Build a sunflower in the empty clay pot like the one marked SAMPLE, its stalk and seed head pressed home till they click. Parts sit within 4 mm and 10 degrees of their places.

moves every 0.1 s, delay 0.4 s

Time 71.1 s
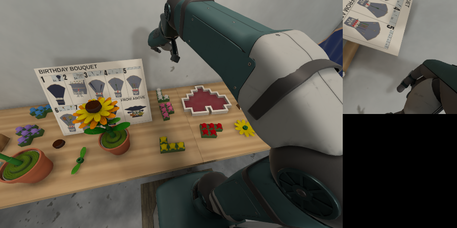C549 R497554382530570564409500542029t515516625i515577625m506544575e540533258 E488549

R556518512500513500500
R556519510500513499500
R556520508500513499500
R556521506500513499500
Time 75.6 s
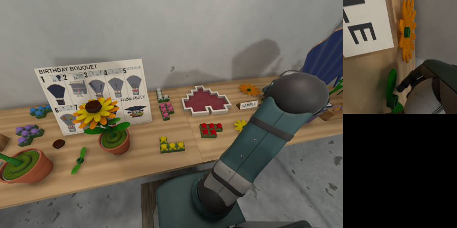C549 R653624388572570501498500600029t515516625i515577625m506544575e566545300 E488549

Rt500508500i500492500
Rm500500499
Rt500503500i500498500
Rt500501499
Rt500502500
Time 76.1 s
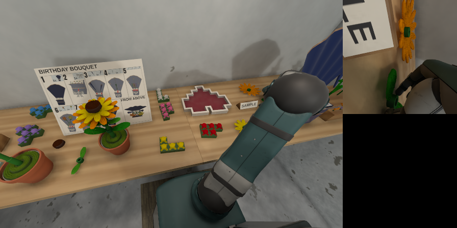C549 R653624388572570501498500600014t515526625i515567626m506544575e566545300 E488549

Rt500501500i500498500
hold
Ri500498499
Ri500497499m500500499
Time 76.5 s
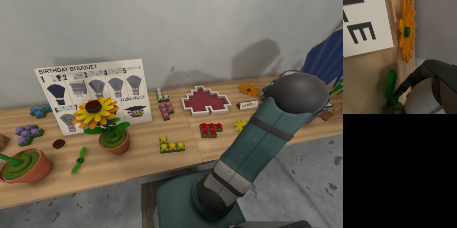C549 R653624388572570501498500600011t515528624i516565626m506544574e566545300 E488549

Rt500501500
Rt500502499
R498495500
R495487499i500499500
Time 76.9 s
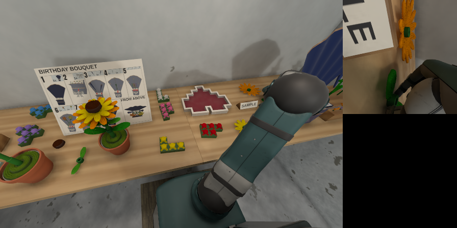C549 R653624388572570501498500600010t515528625i516564625m506544574e566545300 E488549

R487479498500498500500
R479474499500497500500
R469471500500496500500i500498500
R460470502500494500500m500500499
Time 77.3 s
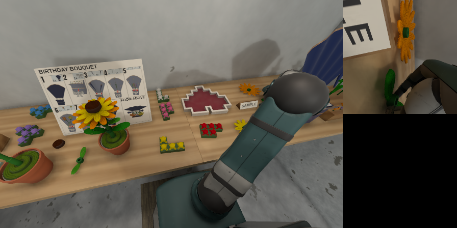C549 R652623388572570502498500600010t515529624i516563625m506544573e565545300 E488549

R453472503500493500500t500501500
R449476505500492500500
R447479506500491501500
R447480506500491501500
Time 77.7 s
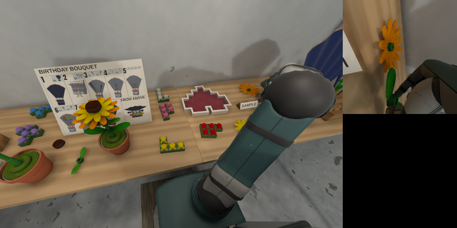C549 R642612388572570505493500600010t515529624i515563626m506543573e559540294 E488549

R447479505500491501500m500500501
R446479505500490500500
R446479505499490500500t500501500
R446478506499490501500
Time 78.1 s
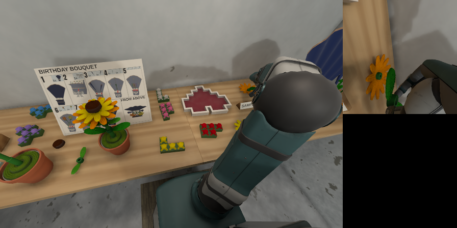C549 R621602390571569514481500598010t515528624i515563626m506543572e548536285 E488549

R446477506500490501500
R446477505500489500500
R446477504500489500500
R447477504500489501500
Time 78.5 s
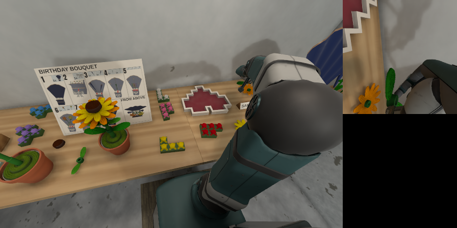C549 R600593392568569523467500595010t515528624i515563626m506543573e541533276 E488549

R446476504500489501500
R446476504500489501500
R446476504500488500500
R446477502500488500500
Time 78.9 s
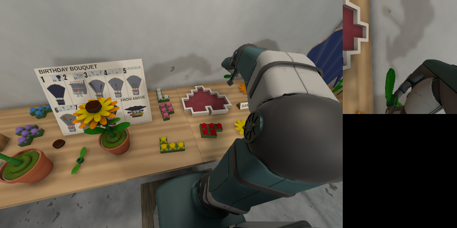C549 R581584393565569532455500589010t515528624i515563626m506543573e537533268 E488549

R446478500500488501500
R445479498500488501500
R444479496500488501500
R445480494500488500500
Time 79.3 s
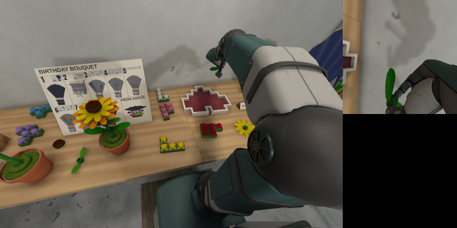C549 R557573395558569544439500580010t515528624i515563626m506543573e536533263 E488549

R445481491500487500500
R444482489500487500500
R444484487499487501500
R444485486499487501500
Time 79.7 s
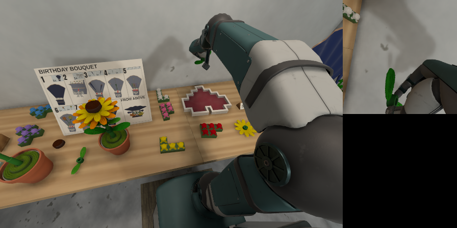C549 R535564394549569553427500568010t515528624i515563626m506543573e537533261 E488549

R445486483500487501500
R445486481500487501500
R445487479500487501500
R445489478500486500500
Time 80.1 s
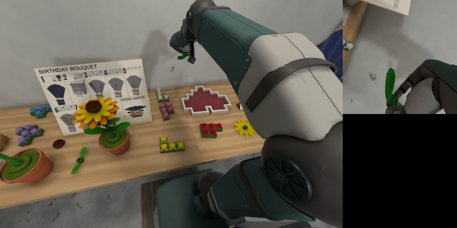C549 R513557389539570560416500554010t515528624i515563626m506543573e538533260 E488549

R446489476500486500500
R447490476500487501500
R447490475500487501500
R447491473499487500500
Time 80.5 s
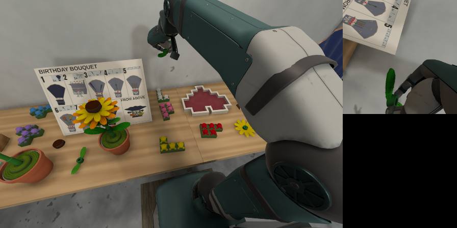C549 R491551382527570567407500538010t515528624i515563626m506543573e540533260 E488549

R447492471499486500500
R449494470500487501500
R450495468500487501500
R451495466500487501500
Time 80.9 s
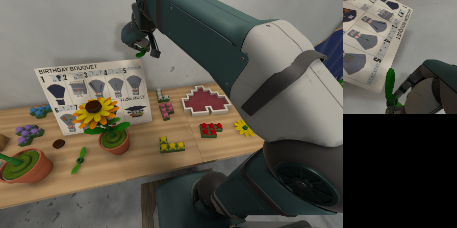C549 R470547372514569571402500520010t515528624i515563626m506543573e540533262 E488549

R452497465500487500500
R453498463500487500500
R453499461499487500500
R455501460499488501500
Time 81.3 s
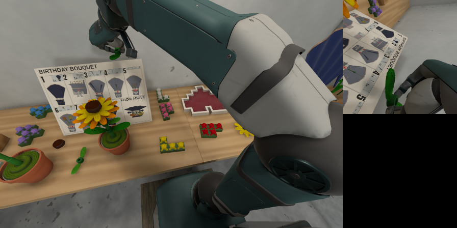C549 R449544360501570572400500501010t515528624i515563626m506543573e538533266 E488549

R457502458500488501500
R458503457500487501500
R459504455500488500500
R461505455500488500500
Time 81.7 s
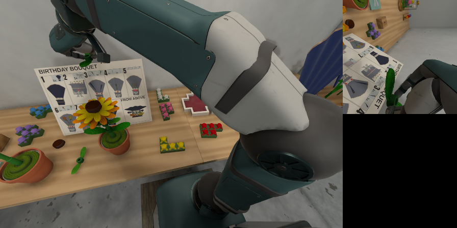C549 R431543346489570571401501483010t515528624i515563626m506543573e535533269 E488549

R462505454500488500500
R462506454499489501500
R462506454499489501500
R462506454500489501500
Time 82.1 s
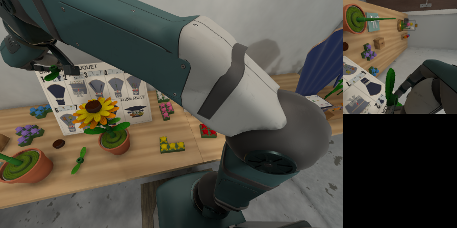C549 R414545329477570568406501467010t515528624i515563626m506543573e530533271 E488549

R461508455500490500500
R461511456500490500500
R460515458500491500500
R461518461499492501500
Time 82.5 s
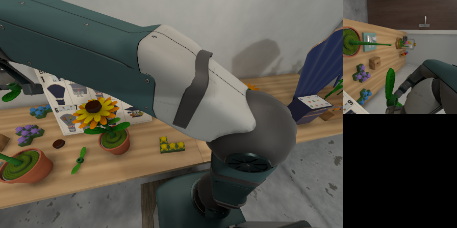C549 R398547311466570563412500452010t515529624i515563626m506543573e523534272 E488549

R465519467499494501500
R473516475500495501500
R484511484
R493505492
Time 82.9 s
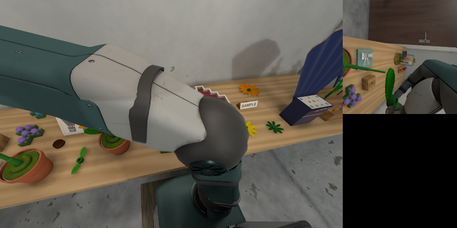C549 R384551296459570559418501442010t515529624i515563626m506543573e512537271 E488549

hold
R500500499500500500500
hold
R500501500
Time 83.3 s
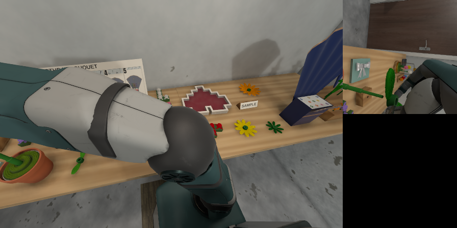C549 R372558285455570556423500437010t515529624i515563626m506543573e503540270 E488549

R500503500
R500507500
R501511500
R501517500
R500522500
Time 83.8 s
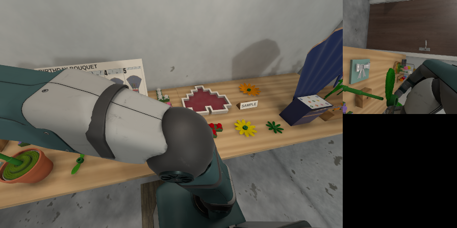C549 R372558285454570555423500437010t515529624i515563626m506543573e502540270 E488549

R500525500
R500527500
R501528500
R500528500
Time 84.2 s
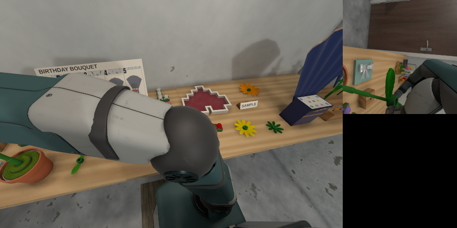C549 R372564285454570555423500437010t515529624i515563626m506543573e504540270 E488549

R500525500
R500519499
R501513499
R501509500
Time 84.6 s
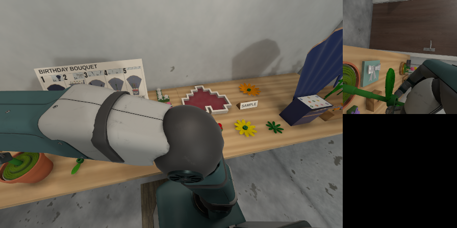C549 R372575285454570555423500437010t515529624i515563626m506543573e505539270 E488549

R500507500
R500506500
R500509500
R500514500
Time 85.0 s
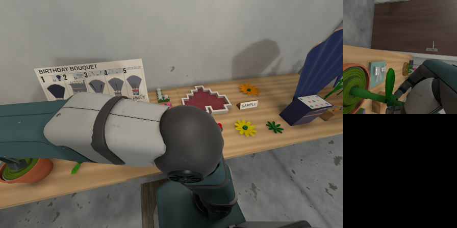C549 R372583285454570555423500437010t515529624i515563626m506543573e505539270 E488549

R500518500
R500518499
R501514499
R501507500
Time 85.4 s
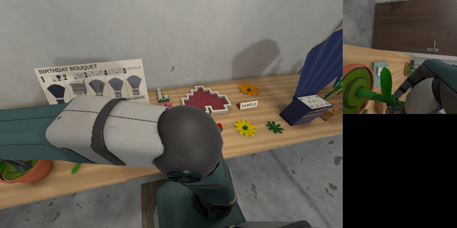C549 R372586285455570555423500437010t515529624i515563626m506543573e505539270 E488549

hold
R500500500
hold
Ri500499500
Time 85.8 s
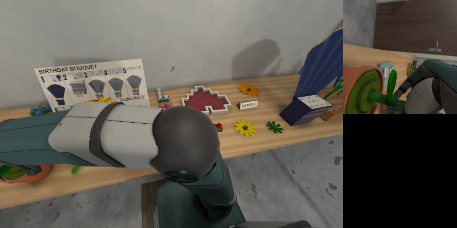C549 R372593285454570555423500437010t515528624i515562626m506543573e504539270 E488549

R500499500t500501500i500501500
R500498500t500498500i500502500
Rt500495500i500505500
Rt500489500i500512500
R500499500t500489500i499513500m500500501
Rt500493500
